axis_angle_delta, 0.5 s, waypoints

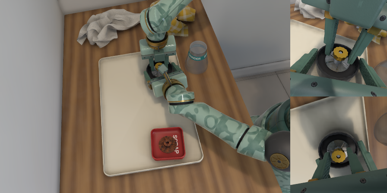R 566 -104 52, 0 0 -100, -99 -17 0, 37. L 564 -98 35, 35 -86 -38, -93 -38 0, 94. Base. Camera 507 467 766, 12 -52 -84, -99 -7 -9

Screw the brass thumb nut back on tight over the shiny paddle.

right position: 0.0 -0.1 0.0; rotation: 0.00 0.00 1.00 61.7
left position: 0.1 0.0 0.0; rotation: 0.97 -0.26 -0.01 0.5; gripper: 8.3
base: 0.0 0.0 0.0
